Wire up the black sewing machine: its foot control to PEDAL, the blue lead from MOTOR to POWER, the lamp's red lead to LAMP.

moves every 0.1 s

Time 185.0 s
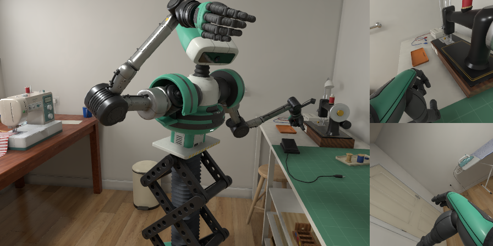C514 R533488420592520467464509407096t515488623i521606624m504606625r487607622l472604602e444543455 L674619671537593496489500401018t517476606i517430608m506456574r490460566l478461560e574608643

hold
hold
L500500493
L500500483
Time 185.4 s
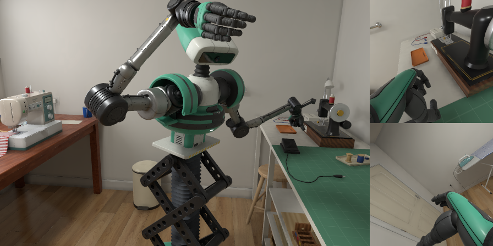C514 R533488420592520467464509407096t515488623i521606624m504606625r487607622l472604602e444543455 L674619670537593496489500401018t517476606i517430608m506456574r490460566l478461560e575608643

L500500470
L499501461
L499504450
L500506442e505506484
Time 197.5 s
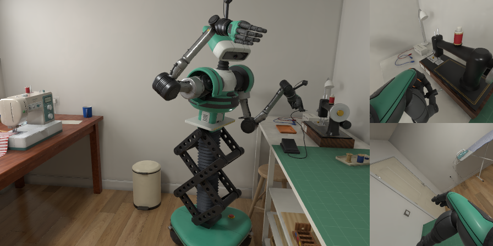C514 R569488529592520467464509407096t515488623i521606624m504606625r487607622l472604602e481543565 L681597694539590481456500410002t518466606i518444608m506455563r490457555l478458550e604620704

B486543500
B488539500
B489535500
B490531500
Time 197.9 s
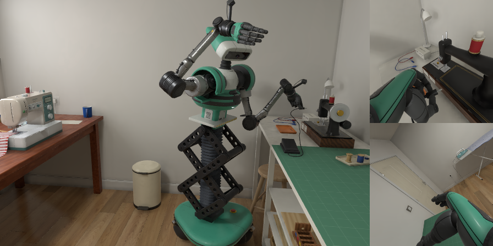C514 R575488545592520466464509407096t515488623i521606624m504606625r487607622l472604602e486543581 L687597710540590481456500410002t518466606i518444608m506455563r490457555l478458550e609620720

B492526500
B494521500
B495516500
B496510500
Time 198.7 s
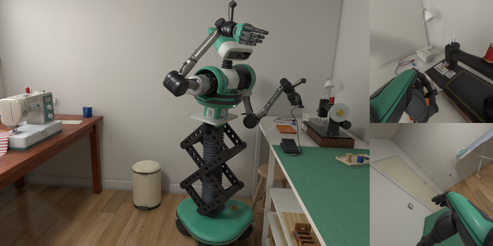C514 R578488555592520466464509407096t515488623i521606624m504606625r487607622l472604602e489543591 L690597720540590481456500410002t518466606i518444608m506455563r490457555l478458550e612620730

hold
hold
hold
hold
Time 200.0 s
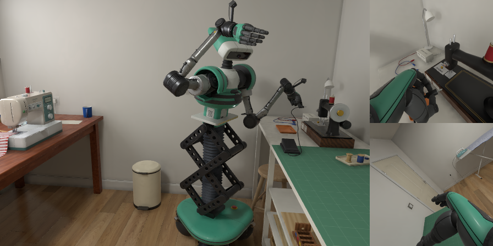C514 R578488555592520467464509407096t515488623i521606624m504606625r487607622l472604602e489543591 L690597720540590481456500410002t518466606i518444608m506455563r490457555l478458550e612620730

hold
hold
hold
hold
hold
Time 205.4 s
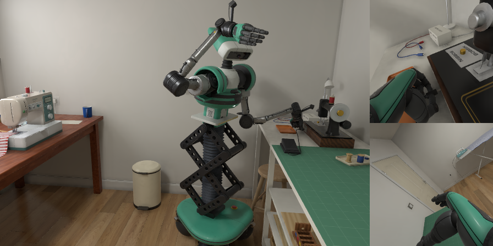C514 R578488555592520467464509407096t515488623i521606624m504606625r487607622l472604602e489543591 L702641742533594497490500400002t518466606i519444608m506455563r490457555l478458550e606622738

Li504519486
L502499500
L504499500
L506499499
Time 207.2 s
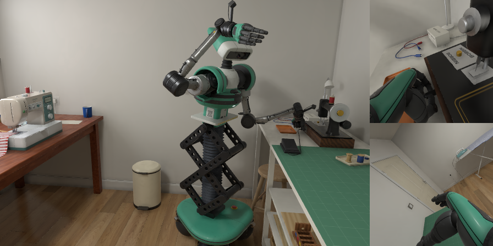C514 R577488555592520467464509407096t515488623i521606624m504606625r487607622l472604602e489543591 L705641742533594497491500400001t517466606i519444608m506455563r490457555l478458550e608622737

L497499500
L497499500
hold
hold
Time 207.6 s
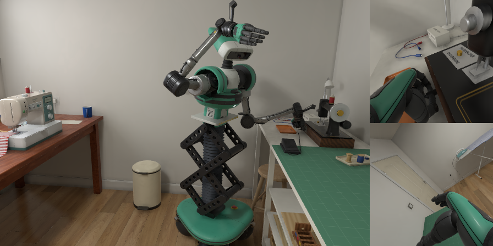C514 R578488555592520466464509407096t515488623i521606624m504606625r487607622l472604602e489543591 L705641742533594497490500400001t518466606i519444608m506455563r490457555l478458550e607622738

L500499500t501485492i503515490
L501499500t500495497i501506497
Lt500501500i500499500
Lt500502500
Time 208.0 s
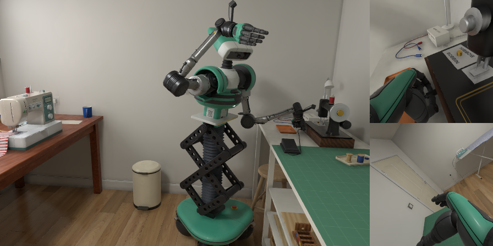C514 R578488555592520467464509407096t515488623i521606624m504606625r487607622l472604602e489543591 L705640742533594497490500400003t518467607i519442609m506455563r490457555l478458550e608622738

L501499501t500502500i500499500
L500497501t500502499i500498499
L496492501t500505501i499493499m500500502r500501501l500501501e500500504
L492487502t499511500i499488499m500501506r500503503l501503503
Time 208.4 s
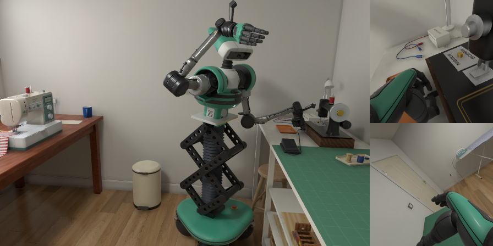C514 R578488555592520467464509407096t515488623i521606624m504606625r487607622l472604602e489543591 L704638742533594497490500400011t518472607i518437608m506455564r490458556l478459551e608622738

L489481506500503500500t499508501i499491500m500502507r500501505l500501504
L488479514500507500500t499503499i499495500m500501507r500501504l501502504
L493486532500517501500m500500505r500501506l501501505e486501539
L499495549501527501500m500499504r500501505e481495567
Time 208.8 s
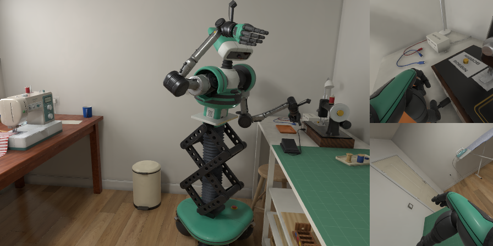C514 R578488555592520467464509407096t515488623i521606624m504606625r487607622l472604602e489543591 L701632750532595492475500403019t517477606i517430608m506457572r490460563l479461557e604622745

L504500560501534501500t500499500r500500504l500500503e475489575
L505501563501537501500r500500502e473483565
L506501564500538501500l500500501e477480556
L508501564501538501500l500500501
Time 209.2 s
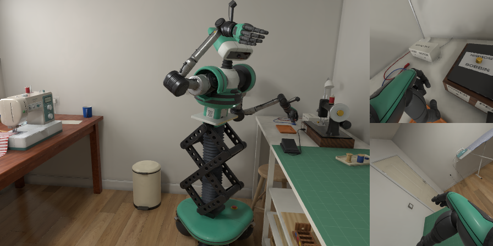C514 R578488555592520467464509407096t515488623i521606624m504606625r487607622l472604602e489543591 L702633775522595478431499428018t517476606i517430608m506456574r490460566l479461559e595616772

L513501564501538500500
L518501564500537500500
L523501564500536500500
L526501561500534499500
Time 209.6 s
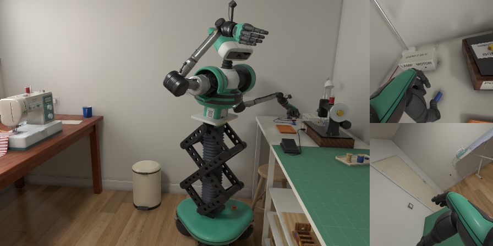C514 R578488555592520467464509407096t515488623i521606624m504606625r487607622l472604602e489543591 L709633799507595471404498472018t517476606i517430608m506456574r490460566l478461560e599604790

L524505549500527498500
L517509534501519499500
L509515518501510499500
L503516507
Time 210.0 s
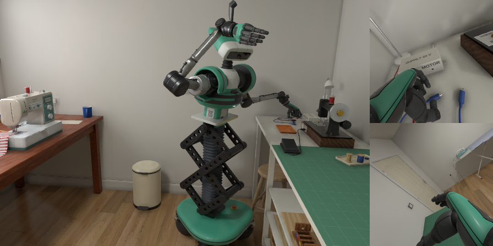C514 R578488555592520467464509407096t515488623i521606624m504606625r487607622l472604602e489543591 L715637811501595470400500495018t517476606i517430608m506456574r490460566l478461560e612595796

L500512501
hold
hold
hold
L500501500
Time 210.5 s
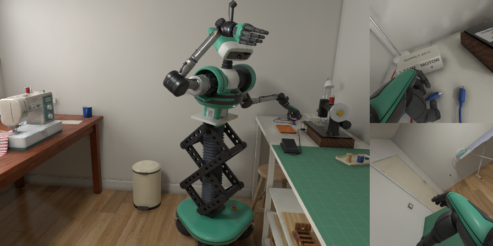C514 R578488555592520467464509407096t515488623i521606624m504606625r487607622l472604602e489543591 L715639811502595470400500495018t517476606i517430608m506456574r490460566l478461560e612596795

L500503499
L500505499
L500506499
L500506499
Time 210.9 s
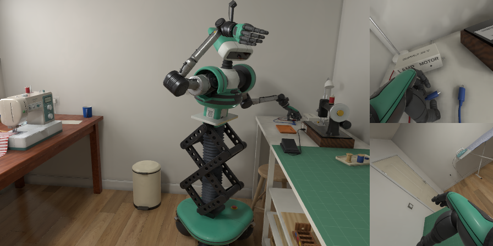C514 R578488555592520467464509407096t515488623i521606624m504606625r487607622l472604602e489543591 L715641811502595470400500495018t517476606i517430608m506456574r490460566l478461560e612597795

L500506499
L500506499
L500506500
L500506500
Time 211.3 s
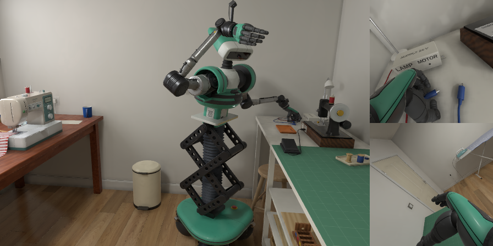C514 R578488555592520467464509407096t515488623i521606624m504606625r487607622l472604602e489543591 L715644811502595470400500495018t517476606i517430608m506456574r490460566l478461560e613597794

L500505500
L500505500
L500500500
hold
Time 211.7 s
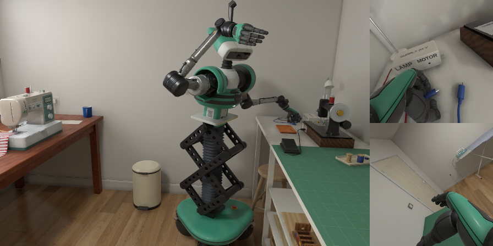C514 R578488555592520467464509407096t515488623i521606624m504606625r487607622l472604602e489543591 L715644811502595470400500495018t517476606i517430608m506456574r490460566l478461560e613598794

hold
hold
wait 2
L500500501t500496500i500504500
Lt500495500i500505500
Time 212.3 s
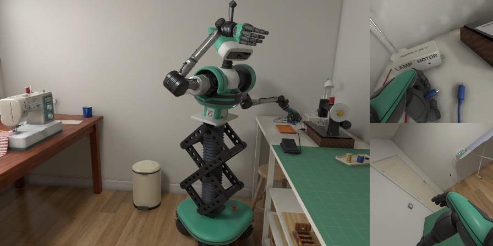C514 R578488555592520467464509407096t515488623i521606624m504606625r487607622l472604602e489543591 L715644811502595470400500495017t517475606i517431608m506456574r490460566l478461560e613598794

hold
Li501505500
Li500505500
Lt500498500i500505500
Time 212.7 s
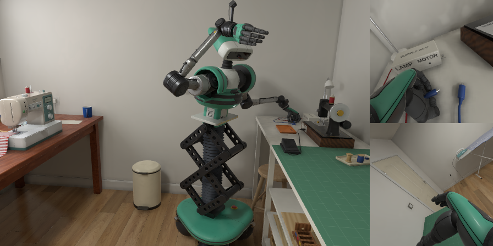C514 R578488555592520467464509407096t515488623i521606624m504606625r487607622l472604602e489543591 L715644811502595470400500495009t517471606i518437608m506456574r490460566l478461560e613597794

Lt500497500i500505500
Lt500496500i500505500
Li500505500
Lt501500500i500501499
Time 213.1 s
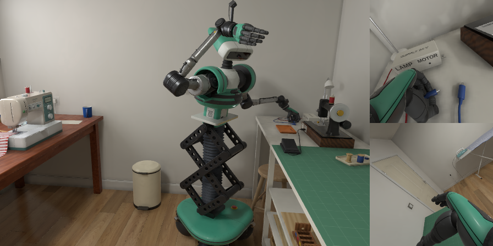C514 R578488555592520467464509407096t515488623i521606624m504606625r487607622l472604602e489543591 L715644811502595470400500495004t517468606i518442608m507456574r490460566l478461560e613597794

Lt501494497i502507496m500500499r500500499l500500499
Lt502486493i503514491m500500497r500500497l501500497
Lt502481489i504518488
Lm500500497r500500497l501499497
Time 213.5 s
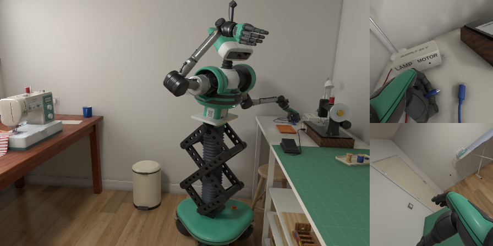C514 R578488555592520467464509407096t515488623i521606624m504606625r487607622l472604602e489543591 L715644811502595470400500495001t518466605i519444607m507456572r490460563l479461557e613598794

Lt502480489i504518488m500500497r500500497l501499497
L500497500500497500500m500500497
L500493500500493500500t502481489m500500497r500500497l500500498
L500489499500488500500
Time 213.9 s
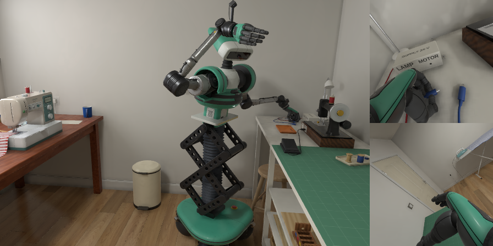C514 R578488555592520467464509407096t515488623i521606624m504606625r487607622l472604602e489543591 L715643811503595470400500491001t517465606i519444607m507456568r491460560l479460554e612598794

L500486497500483500500m500500497r500499497l500500498
L500488496500478500500
L500492496500474500500m500500497r499499498l500499498
L500497497500470501500
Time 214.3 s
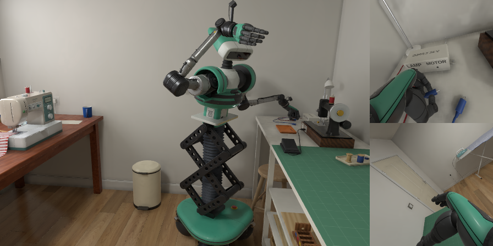C514 R578488555592520466464509407096t515488623i521606624m504606625r487607622l472604602e489543591 L715639810511595472407500463001t517465606i519444607m507456565r490459557l479460552e606601793

L501498496500468501500
L501499496500467501500m500499499r500498499l500499500
L502499495501467500500
L502500496501466500500
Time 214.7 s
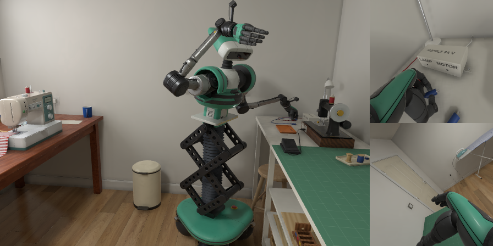C514 R578488555592520466464509407096t515488623i521606624m504606625r487607622l472604602e489543591 L716639809521596480433499426001t517465606i519444607m507455563r490458556l478459551e606606787

L502500495500466501500
L501500495500467501500
L501500495500470501500
L501501497500475501500
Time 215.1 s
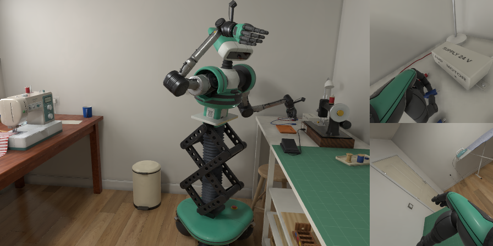C514 R578488555592520466464509407096t515488623i521606624m504606625r487607622l472604602e489543591 L716639807527596492472500404001t517465606i519444607m507455563r490457556l478459551e613610778

L501501498500482501500e516499492
L501500499500489501500
hold
hold
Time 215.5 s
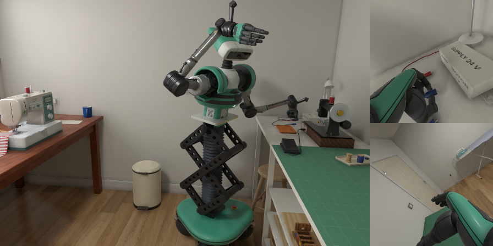C514 R578488555592520467464509407096t515488623i521606624m504606625r487607622l472604602e489543591 L717639807528596497490500401001t517465606i519444607m507455563r490457556l478459551e617610776

hold
L506501499
L513502498500498500500
L521503498500497500500
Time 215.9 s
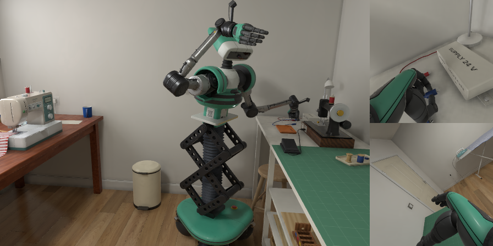C514 R578488555592520467464509407096t515488623i521606624m504606625r487607622l472604602e489543591 L720639807527596497491499400001t517465606i519444607m507455563r490457556l478459551e620610775

L525503498501497500500
L522501498501498500500
L515500498500498500500
L510500499
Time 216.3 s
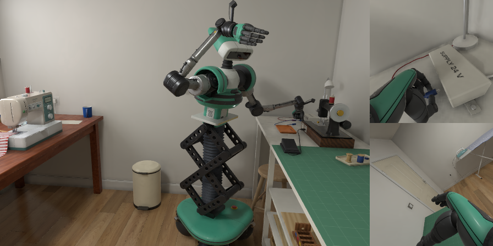C514 R578488555592520467464509407096t515488623i521606624m504606625r487607622l472604602e489543591 L728640806527596498494500400001t517465606i519444607m507455563r490457556l478459551e628606773

L508499500
L508499499
L508500499
hold
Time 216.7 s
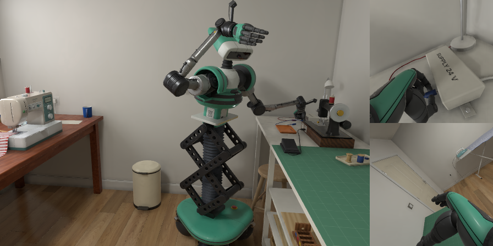C514 R578488555592520467464509407096t515488623i521606624m504606625r487607622l472604602e489543591 L731640806527596498494500400001t516465606i519443608m507455563r490457556l478459551e631605772

hold
hold
hold
L504499498
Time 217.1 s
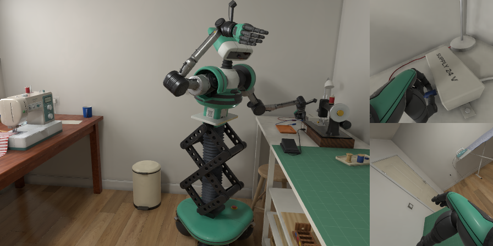C514 R578488555592520467464509407096t515488623i521606624m504606625r487607622l472604602e489543591 L731640806527596498494500400001t516465606i519443608m507455563r490457556l478459551e632605772

L506499496
L508499495
L509499495
L510499495
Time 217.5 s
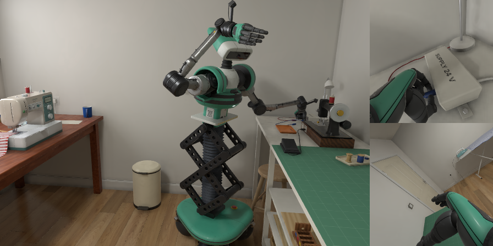C514 R577488556592520467464509407096t515488623i521606624m504606625r487607622l472604602e489543591 L732640805527596498495500400001t515465605i518443608m507455563r490457556l478459551e633604772

L510499496
hold
L506498496
hold
hold
